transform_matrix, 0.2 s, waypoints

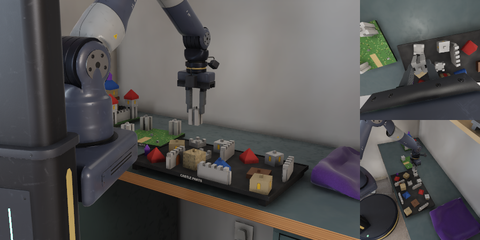R 507 -178 887, 0 -1 -100, -27 -96 1, 33. Base. Camera -829 -439 1202, 94 22 -25, 23 -97 1
matrix: 0.963 -0.270 -0.004 0.507 -0.270 -0.963 -0.006 -0.178 -0.002 0.007 -1.000 0.887; gripper: 0.033
base: 0.000 0.000 0.000

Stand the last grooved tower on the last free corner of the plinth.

matrix: 0.958 -0.287 0.002 0.525 -0.287 -0.958 0.000 -0.127 0.002 -0.001 -1.000 0.884; gripper: 0.000
